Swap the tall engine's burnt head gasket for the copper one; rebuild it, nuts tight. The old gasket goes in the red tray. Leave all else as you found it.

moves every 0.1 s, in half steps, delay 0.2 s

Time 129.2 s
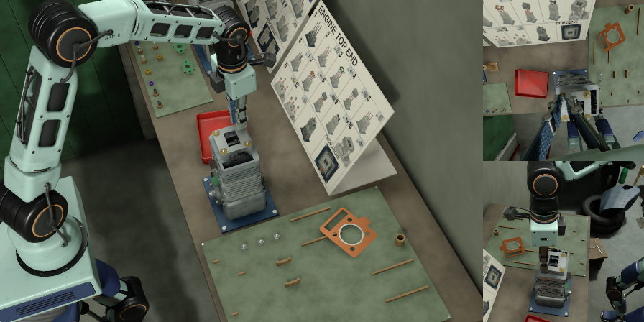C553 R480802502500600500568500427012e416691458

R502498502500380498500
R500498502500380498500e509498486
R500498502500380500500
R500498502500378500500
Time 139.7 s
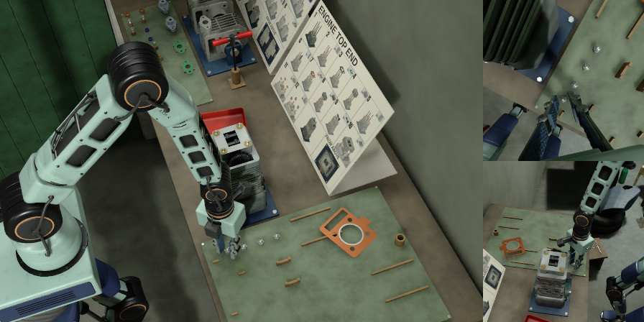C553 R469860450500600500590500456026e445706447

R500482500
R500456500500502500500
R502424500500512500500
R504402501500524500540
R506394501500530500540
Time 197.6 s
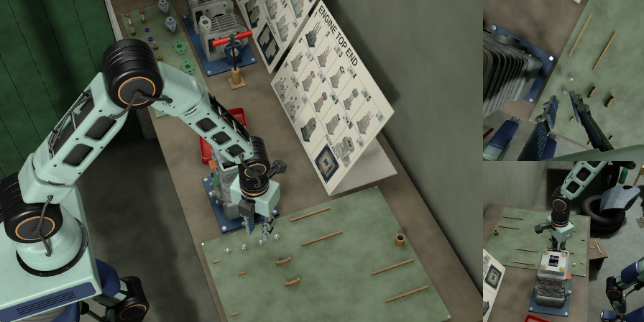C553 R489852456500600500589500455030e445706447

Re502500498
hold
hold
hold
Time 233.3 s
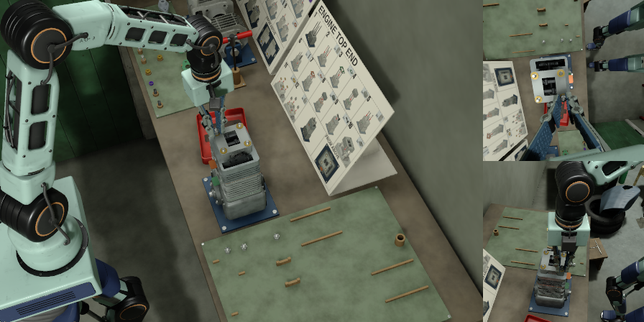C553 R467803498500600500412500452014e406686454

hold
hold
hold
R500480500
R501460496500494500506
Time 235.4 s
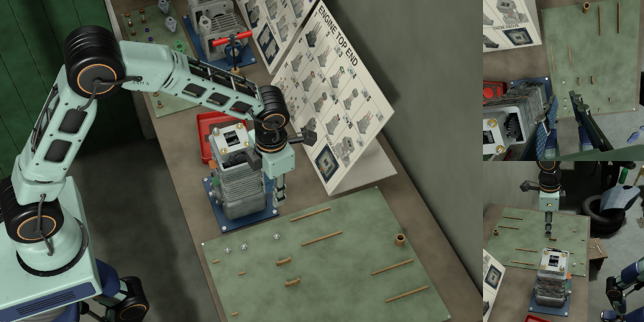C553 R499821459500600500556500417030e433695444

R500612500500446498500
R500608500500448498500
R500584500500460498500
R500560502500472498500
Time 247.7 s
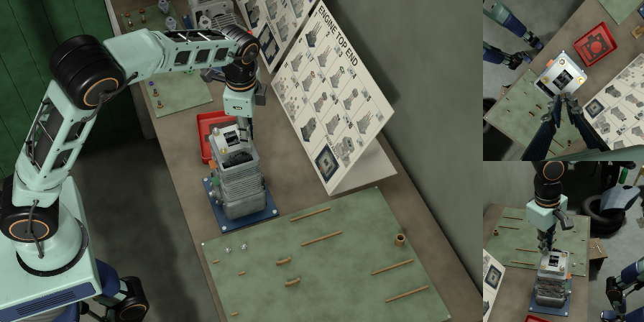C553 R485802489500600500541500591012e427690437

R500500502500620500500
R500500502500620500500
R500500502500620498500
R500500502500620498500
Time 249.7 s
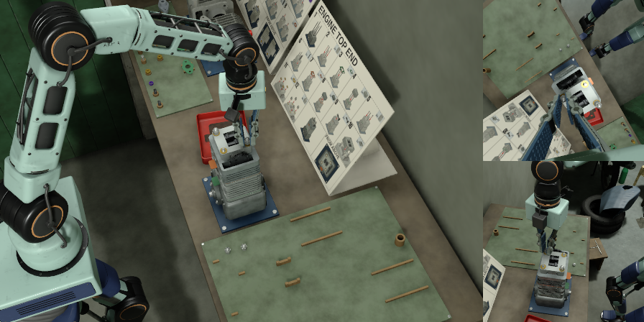C553 R485802489500600500402500518012e414690458

hold
hold
hold
hold
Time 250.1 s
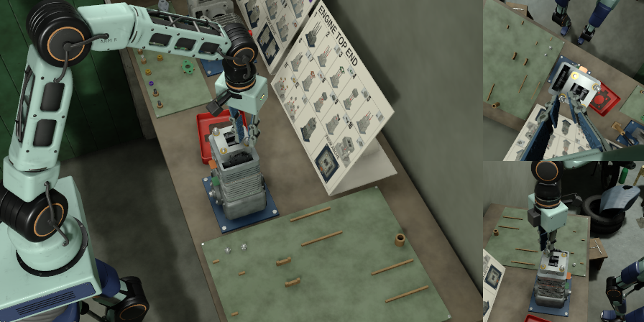C553 R485802490500600500411500546021e414690459

hold
R500500500500450500500
R500500500500400500500
R500500500500382500500
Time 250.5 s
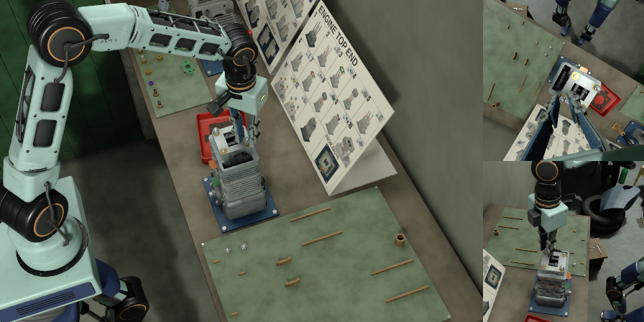C553 R485802490500600500405500532021e414690458

R500500500500382500500
R500500500500380500500
R500500498500382500500
R500500498500380500500
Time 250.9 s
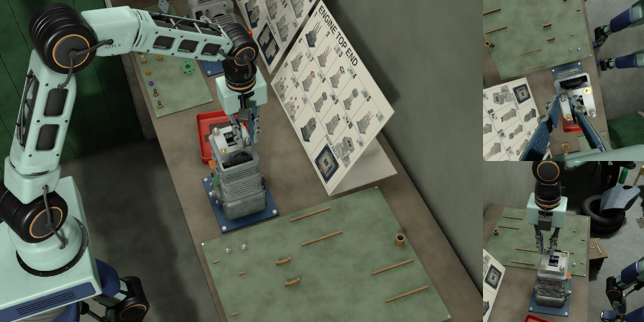C553 R485802490500600500415500447021e417689453

R500500500500378500500
R500500500500382500500
R500500500500380500500
R500500500500380500500
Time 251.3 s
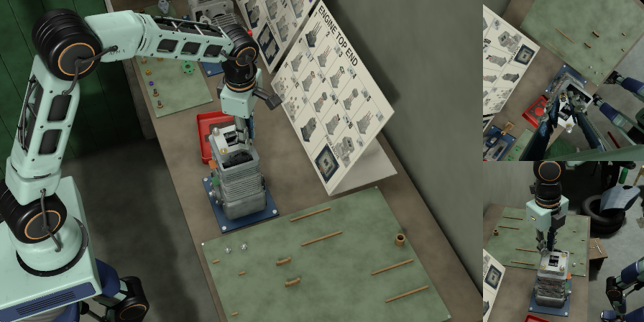C553 R485803489500600500489500401021e419689449

R500498500498380500500
R500500500498380500500
R500500500500380500500
R500500500500380502500
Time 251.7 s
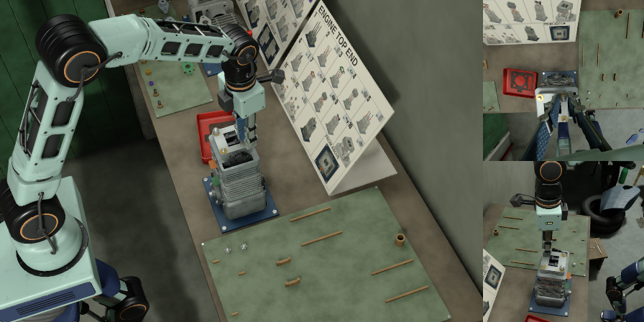C553 R485802489500600500571500430021e422689446

R500500498500380500500
R502500500500382500500
R500500500498380500500
R500502500498382500500
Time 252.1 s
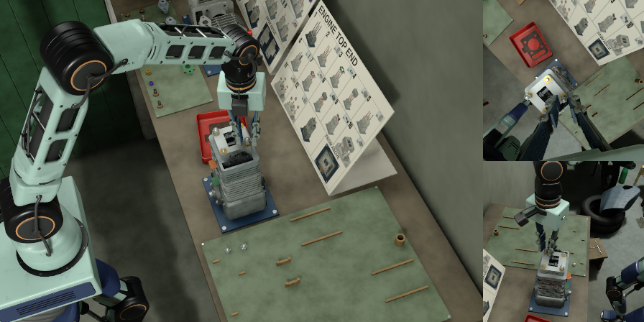C553 R485802489500600500599500512021e424689441

R500502500500382500500
R500500498500378502500
R500500500500382502500
R500500500500398500500
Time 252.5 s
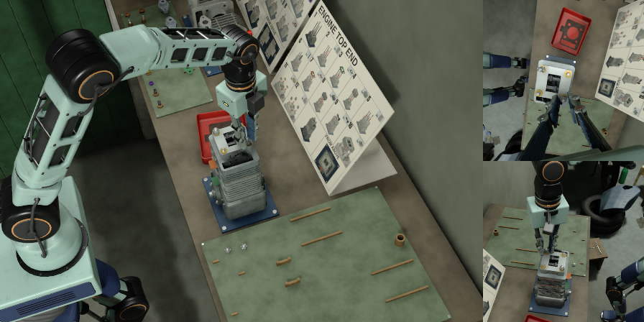C553 R485802489500600500553500585021e428690437

R500500500500420500479
R500500500500454500500
R500500500500484500500
R500500500
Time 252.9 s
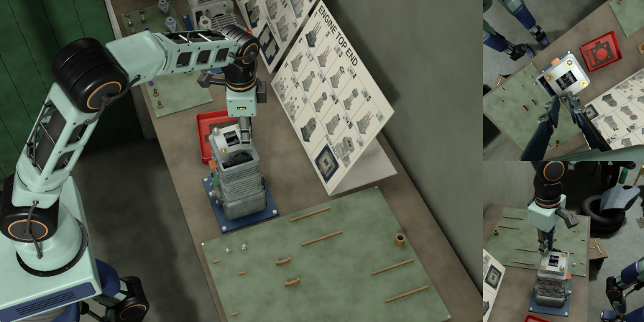C553 R485802489500600500496500600013e430691434

hold
hold
hold
hold
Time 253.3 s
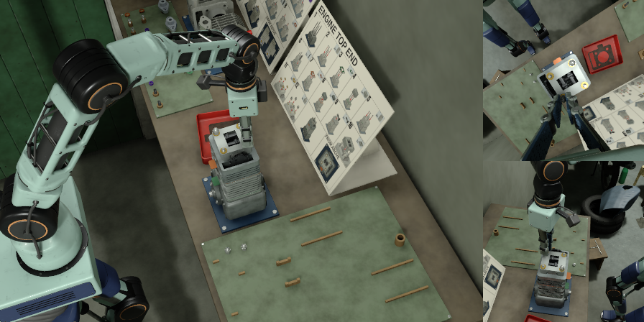C553 R485802489500600500495500600012e430691434

R500500500500550500500
R500500500500600500500
R500500500500620500500
R500500500500620498500
R500500500500620498500
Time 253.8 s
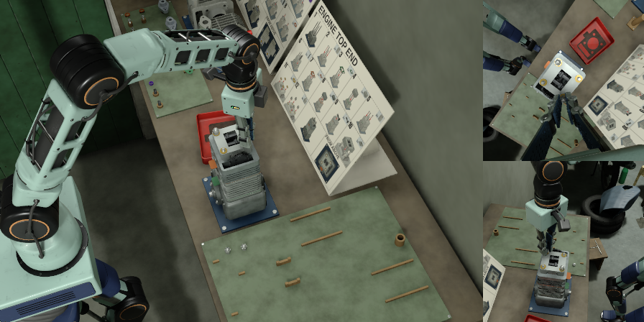C553 R485802489500600500551500586012e428690437

R500500500500622500500
R500500500500620500500
R500500502500620500500
R500500502500618500500
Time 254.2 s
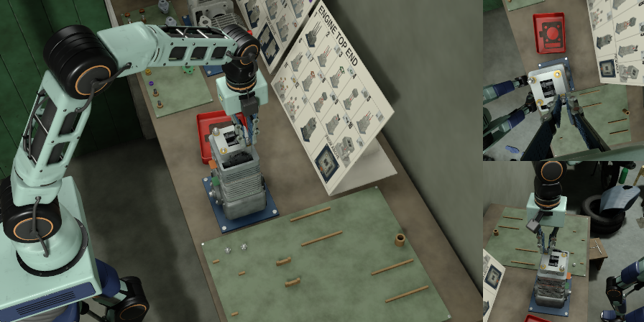C553 R485803489500600500599500513012e425689442

R500500502500618498500
R500500502500620498500
R500500502502620500500
R500500502502618500500
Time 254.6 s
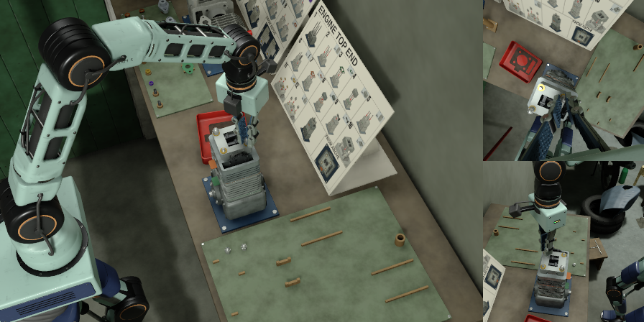C553 R485803489500600500572500431012e422689446

R498500502500620500500
R498500502500620500500
R498500502500620500500
R498500502500620500500
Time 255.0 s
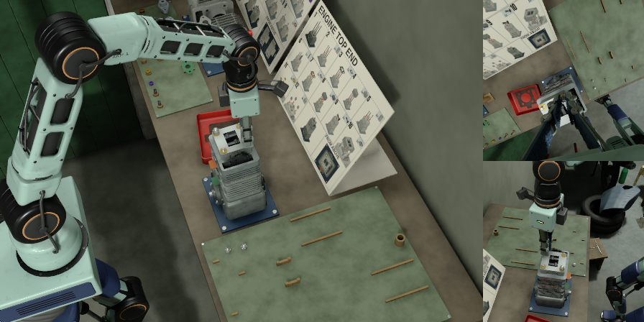C553 R485803489500600500491500400012e419689449

R498500502500622500500
R498500502500620500500
R498500502500618500500
R498500502500618500500
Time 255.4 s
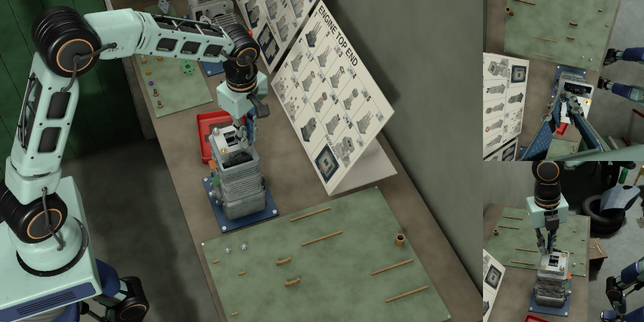C553 R485803489500600500416500446012e417689453

R498500502500618500500
R498500502500604500500
R498500502500582500510
R498500502500546500509
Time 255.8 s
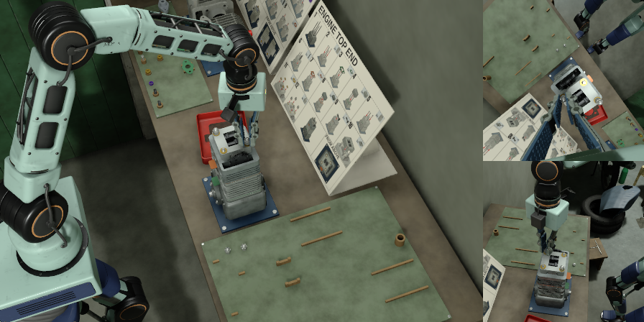C553 R485803489500600500404500526012e415690458

R498500502500516500500
hold
hold
hold
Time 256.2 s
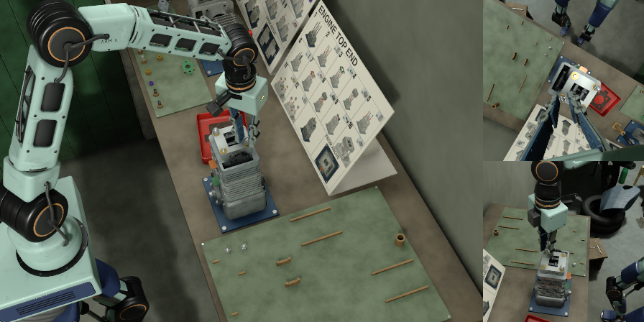C553 R485803490500600500411500546021e414690459

hold
R500500500500450500500
R500500500500400500500
R500500500500382500500
R500500500500380500500
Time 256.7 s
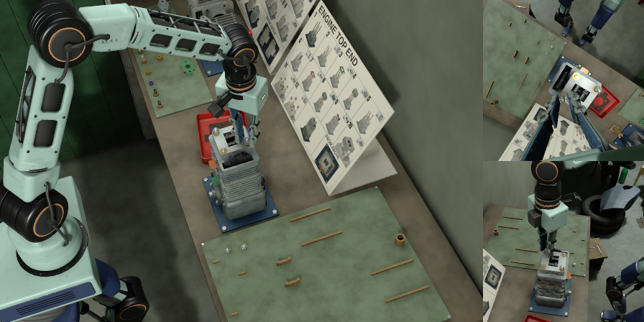C553 R485803490500600500402500522021e415690457

R500500500500378500500
R500500498500382500500
R500500498500380500500
R500500500500378500500
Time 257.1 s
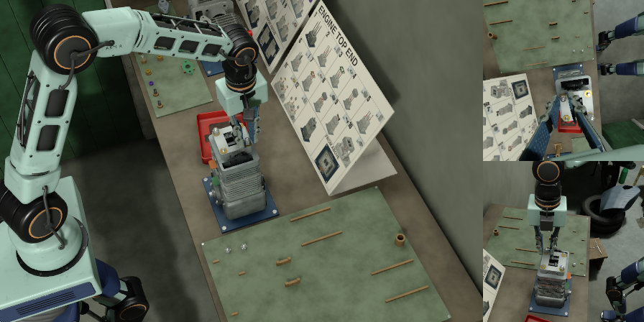C553 R485803490500600500421500438021e417689452

R500500500500378500500
R500500500500382500500
R500500500500380500500
R500500500500382500500
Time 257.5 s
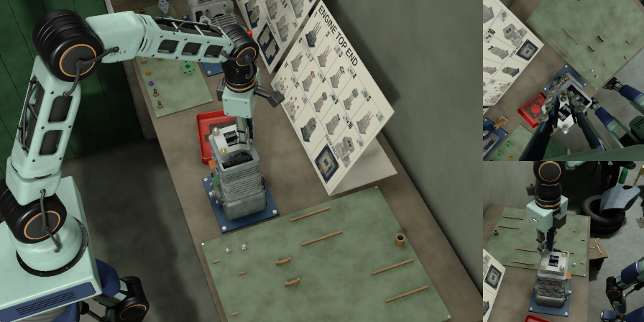C553 R485803489500600500501500400021e420689448

R502500500498380500500
R500500500498382500500
R500500500500378500500
R500500498500378502500
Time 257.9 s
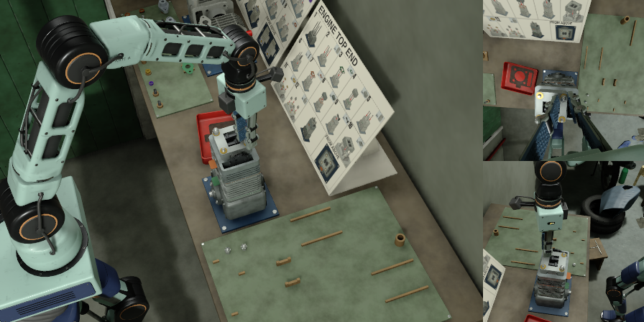C553 R485803489500600500578500437021e422689445

R500500498500378500500
R500500500500382500500
R500500500498382500500
R502500500498380500500
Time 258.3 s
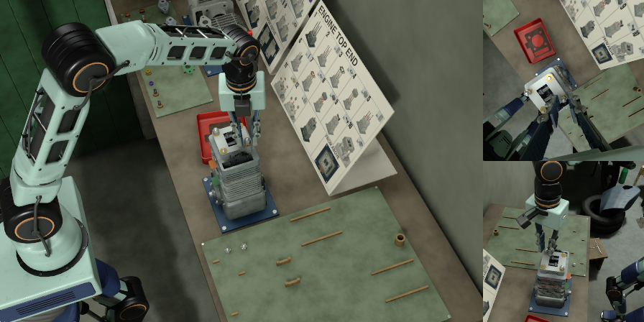C553 R485803489500600500597500523021e425689440

R500500500500382500500
R500500500500384500500
R500500500500398500500
R500500500500420502479
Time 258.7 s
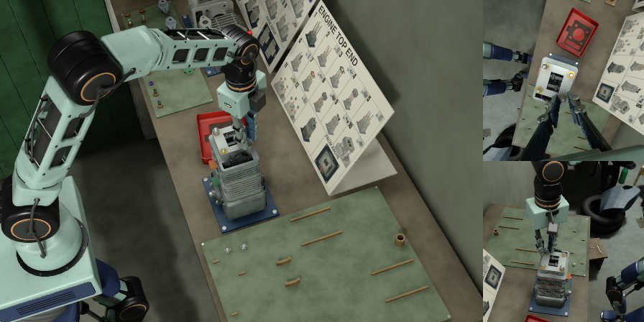C553 R485803489500600500543500590021e428690436

R500500500500454500500
R500500500500484500500
hold
hold
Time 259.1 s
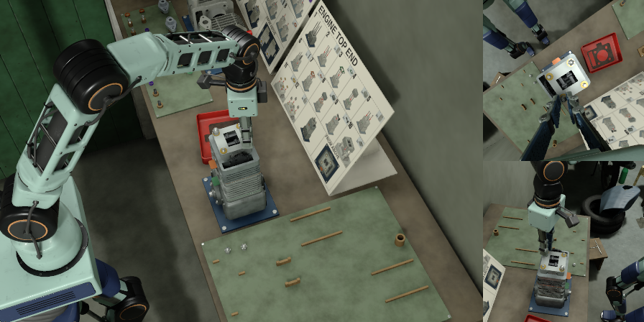C553 R485803489500600500495500600013e430691434

hold
hold
hold
R500500500500550500500
R500500500500600500500
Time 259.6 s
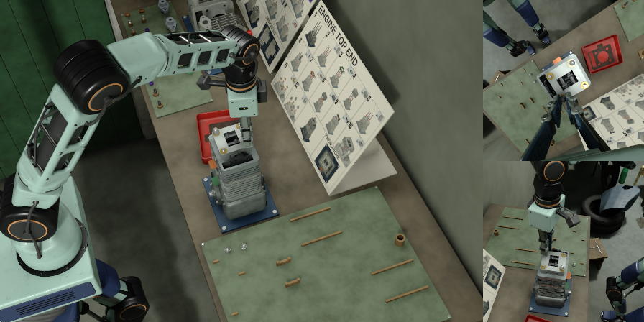C553 R485803489500600500495500600012e430691434

R498500500500620500500
R498500500500620500500
R498500500500620500500
R500500502500622500500
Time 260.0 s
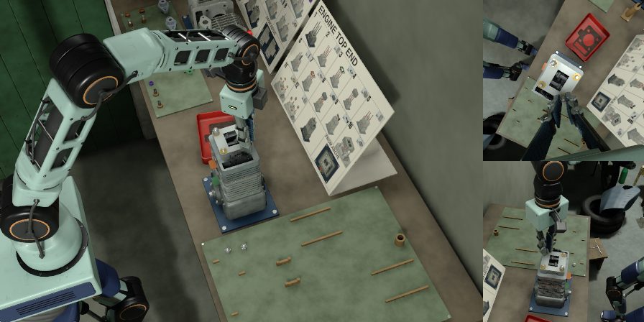C553 R485803489500600500560500580012e427690438

R500500502500620500500
R500500502500620500500
R500500502500618500500
R500500502500620498500
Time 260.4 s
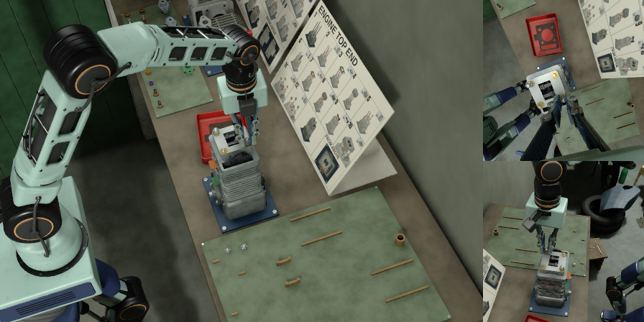C553 R485803489500600500600500502012e424689443

R500500502500620498500
R500500502502620500500
R500500502502620500500
R500500502500620500500
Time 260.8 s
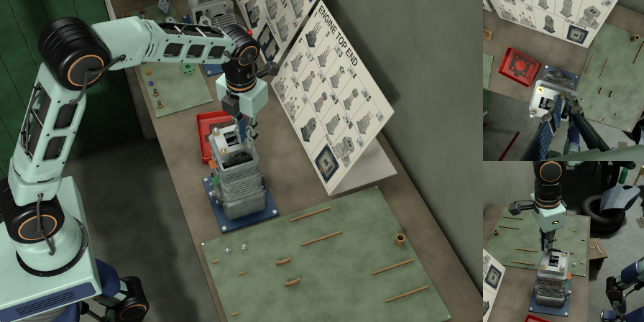C553 R485803489500600500564500423012e421689446

R500500502500620500500
R500500502500618500500
R498500502500620500500
R498500502500618498500
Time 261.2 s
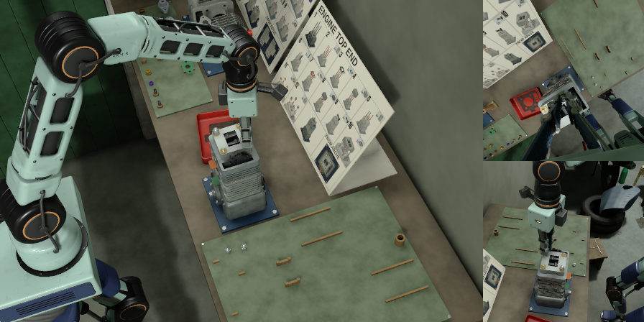C553 R485803489500600500479500402012e419689451

R498500502500620500500
R498500502500620500500
R498500502500620500500
R498500502500616500500
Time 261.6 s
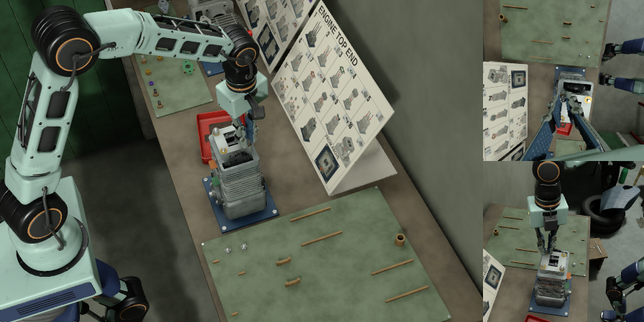C553 R485803489500600500411500455012e416689455

R498500502500604500500e485504523
R498500502500582500510
R498500502500546500509
R498500502500516500500
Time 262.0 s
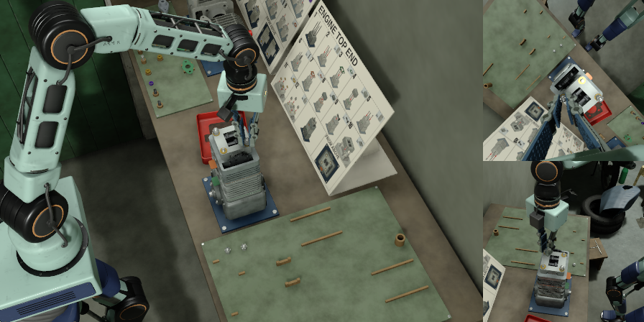C553 R485803489500600500406500533012e414690459

R500502498
hold
hold
hold
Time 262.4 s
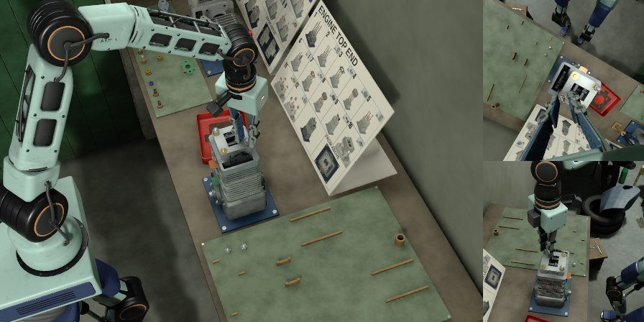C553 R485803490500600500411500546021e414690459

R500500500500450500500
R500500500500400500500
R500500498500380500500
R500498498500380500500
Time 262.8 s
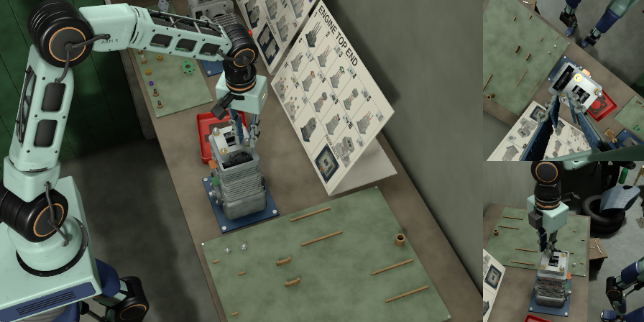C553 R485803490500600500401500511021e415690458

R500498500500380500500
R500500500500380500500
R500500500500380500500
R500500500500378500500
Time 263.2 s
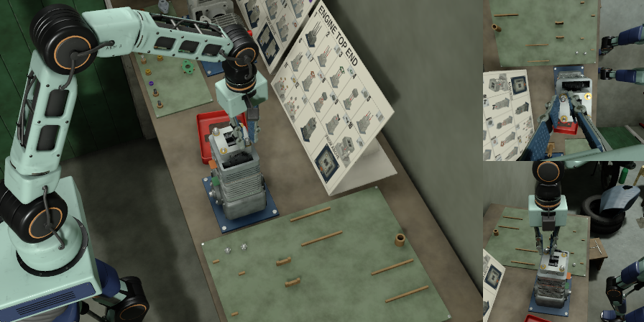C553 R485803489500600500429500430021e417689453

R500500500500380500500
R500500500500380500500
R502500500500382500500
R502500500500382500500
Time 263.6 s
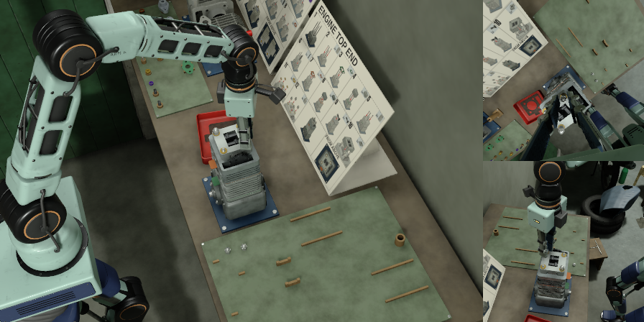C553 R485803489500600500512500401021e420689449

R500500500500380500500
R500500500498378500500
R500500498498380500500
R500500500500380500500
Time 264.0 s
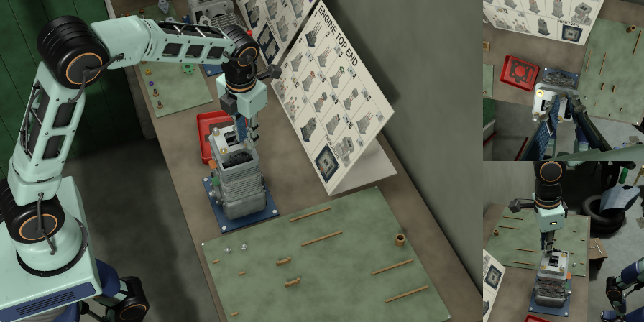C553 R485803490500600500590500457021e422689445

R500500500500380502500
R500500500498380500500
R500502500498382500500
R498500498500382500500
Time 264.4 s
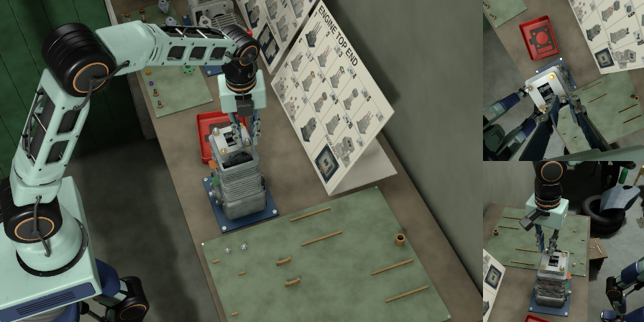C553 R485803490500600500594500534021e425690441

R500500498500380502500
R500500500500382502500
R502500502500398500500
R500500500500418500479
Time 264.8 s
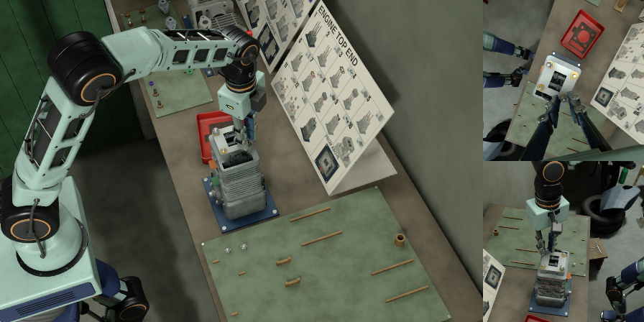C553 R485803489500600500533500594021e429691436

R500500500500452500500
hold
hold
hold
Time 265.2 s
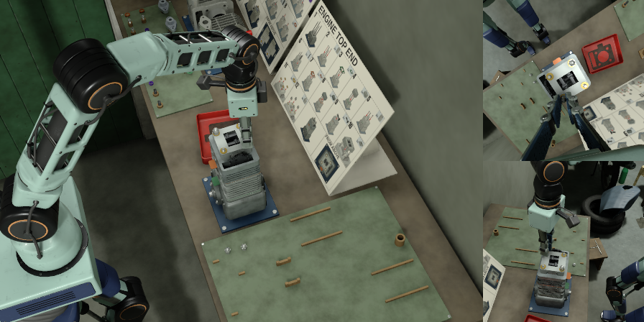C553 R485803489500600500494500600013e430691434

R500500500
hold
hold
R500500500500548500500
R500500500500598500500
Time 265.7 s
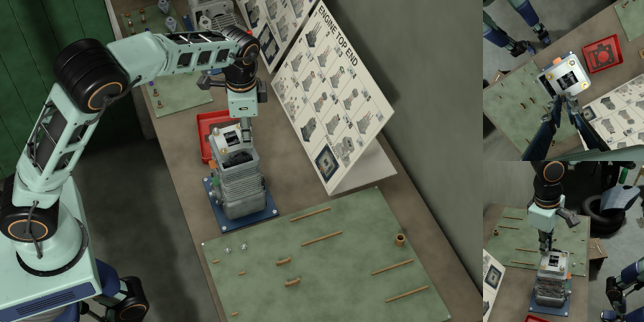C553 R485803489500600500495500600012e430691434

R500500500500616500500
R500500500500618500500
R500500500500620498500
R500500500500620498500
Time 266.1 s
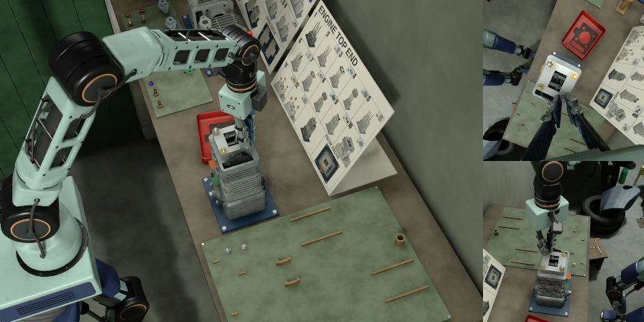C553 R485803489500600500568500573012e427690439

R500500502500620500500
R500500502500622500500
R500500502500622500500
R500500502502622500500
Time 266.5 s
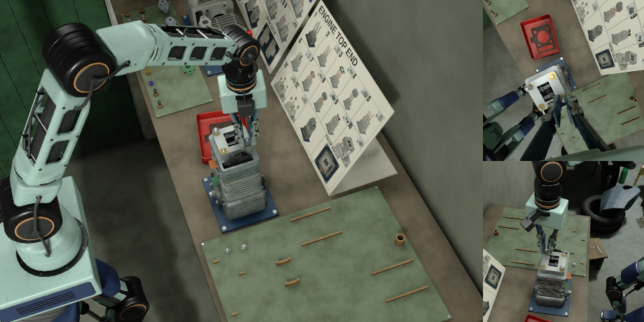C553 R485803489500600500600500493012e424689443

R500500502502620498500
R500500502500618498500
R500500502500620500500
R500500502500618500500
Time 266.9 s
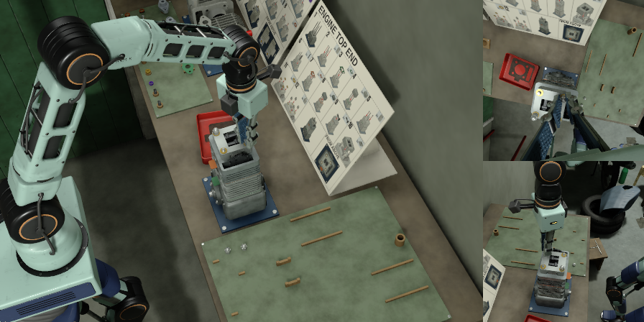C553 R485803489500600500555500417012e421689447

R500500502500622500500
R498500502502622500500
R498500502502618500500
R498500502500614500500
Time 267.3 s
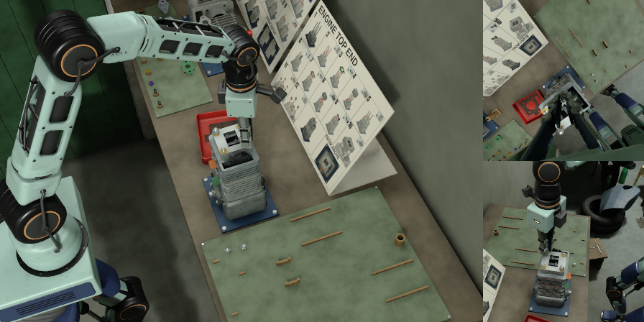C553 R485803489500600500470500405012e419689451

R498500502500594500500
R498500502500566500500
R498500502500538500500
hold
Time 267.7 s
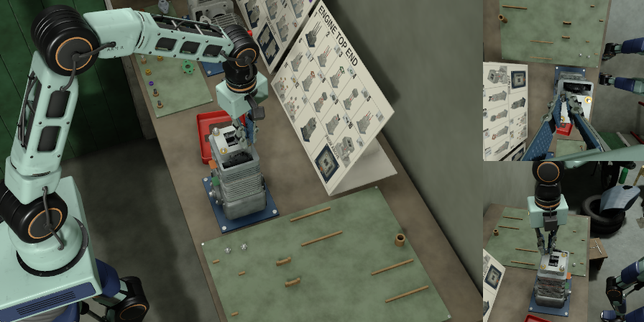C553 R485803489500600500416500445012e417689454

hold
hold
R498500500502502500511
hold
R500500500500500500500
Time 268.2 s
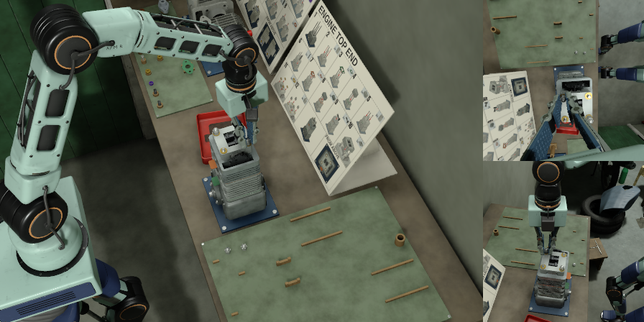C553 R485803489500600500413500450012e416689454

hold
hold
hold
R500480498500498500500
